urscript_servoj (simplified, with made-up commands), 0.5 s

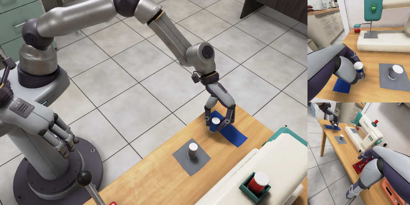R joints -37 20 121 -59 25 58, 464 0 246, 0 0 -100, 91 42 0, 106, tips 16 -12 136, 28 115 137, 6 116 138, -18 116 134. L joints 33 51 73 -128 -23 126, 690 451 56, 16 -47 -87, -94 -34 0, 21, tips 17 -32 136, 24 -68 138, 5 -70 139, -13 -65 133. Camera 896 -64 815, -44 45 -78, 72 70 0
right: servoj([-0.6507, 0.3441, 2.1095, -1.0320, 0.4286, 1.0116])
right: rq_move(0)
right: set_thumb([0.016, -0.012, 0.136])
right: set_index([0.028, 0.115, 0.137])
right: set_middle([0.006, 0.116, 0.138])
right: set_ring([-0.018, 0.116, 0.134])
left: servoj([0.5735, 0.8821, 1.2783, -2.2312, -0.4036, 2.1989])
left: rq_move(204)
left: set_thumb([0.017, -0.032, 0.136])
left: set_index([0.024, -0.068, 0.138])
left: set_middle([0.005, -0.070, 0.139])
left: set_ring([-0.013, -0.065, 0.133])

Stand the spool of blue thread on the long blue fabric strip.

left: servoj([0.5768, 0.8714, 1.2480, -2.2894, -0.4284, 2.2707])
left: rq_move(241)
left: set_thumb([0.017, -0.040, 0.134])
left: set_index([0.024, -0.064, 0.136])
left: set_middle([0.005, -0.065, 0.137])
left: set_ring([-0.013, -0.064, 0.133])
